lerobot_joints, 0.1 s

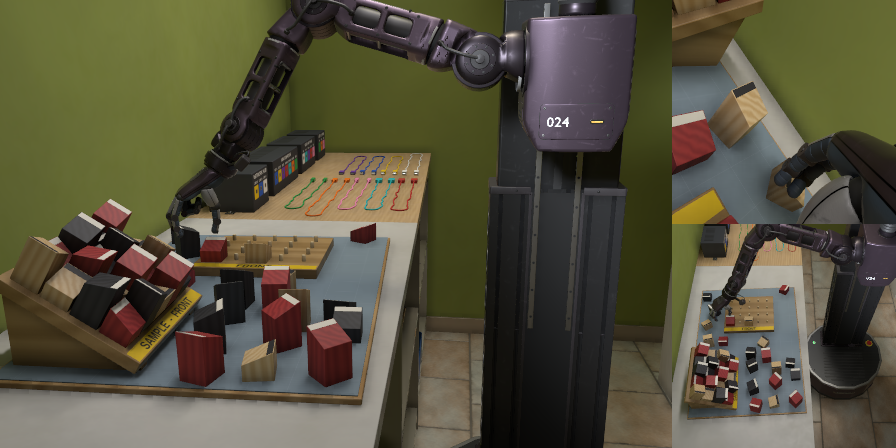R joints 7 114 -79 90 21 -10 134, 190 -672 87, -1 1 -100, 40 -92 -1, 51, tips 13 8 104, 20 71 105, 5 71 105, -8 34 55, -18 33 49. Torso joints 668. Base. Camera 1262 -177 393, -95 -20 -25, -20 98 -2
{"j1.pos": 7.0, "j2.pos": 114.2, "j3.pos": -78.6, "j4.pos": 89.8, "j5.pos": 21.4, "j6.pos": -9.7, "j7.pos": 133.7, "grip.pos": 63, "thumb_x.pos": 12.6, "thumb_y.pos": 7.6, "thumb_z.pos": 104.2, "index_x.pos": 20.2, "index_y.pos": 70.9, "index_z.pos": 105.2, "middle_x.pos": 5.2, "middle_y.pos": 70.7, "middle_z.pos": 104.7, "ring_x.pos": -8.0, "ring_y.pos": 33.8, "ring_z.pos": 55.1, "little_x.pos": -17.7, "little_y.pos": 33.0, "little_z.pos": 49.5, "t1.pos": 668.3, "forward.pos": 0.0, "left.pos": 0.0, "turn_left.pos": 0.0}

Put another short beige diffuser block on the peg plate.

{"j1.pos": 8.2, "j2.pos": 106.2, "j3.pos": -79.9, "j4.pos": 66.7, "j5.pos": 16.4, "j6.pos": 9.1, "j7.pos": 128.9, "grip.pos": 63, "thumb_x.pos": 12.5, "thumb_y.pos": 7.7, "thumb_z.pos": 104.2, "index_x.pos": 20.2, "index_y.pos": 71.5, "index_z.pos": 105.2, "middle_x.pos": 5.2, "middle_y.pos": 71.3, "middle_z.pos": 104.7, "ring_x.pos": -8.1, "ring_y.pos": 33.8, "ring_z.pos": 55.1, "little_x.pos": -17.4, "little_y.pos": 33.1, "little_z.pos": 49.7, "t1.pos": 668.3, "forward.pos": 0.0, "left.pos": 0.1, "turn_left.pos": 0.0}
